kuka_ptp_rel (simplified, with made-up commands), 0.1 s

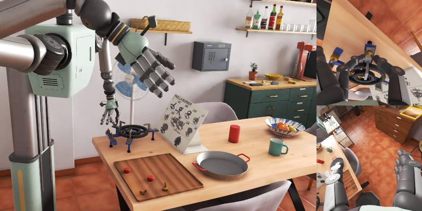R joints 53 103 -16 131 -66 4 -131, 496 -410 642, 79 9 -60, -4 -98 -19, 126, tips 0 -75 145, 23 74 147, 0 74 147, -23 74 147. L joints 25 104 -111 98 8 13 -29, 119 617 107, 21 -12 -97, 43 90 -2, 18, tips 0 18 145, 23 -102 129, 0 -17 147, -23 -102 129. Torso joints 886. Base. Camera 538 -1171 789, -7 95 -29, 99 10 6

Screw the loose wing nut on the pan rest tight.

R: PTP_REL {A1 -0.23, A2 -0.17, A3 0.33, A4 -0.02, A5 -0.19, A6 -0.07, A7 0.04}
L: PTP_REL {A1 1.27, A2 0.45, A3 -0.46, A4 0.02, A5 -0.90, A6 0.47, A7 10.04}
L: GRIP(20.2)
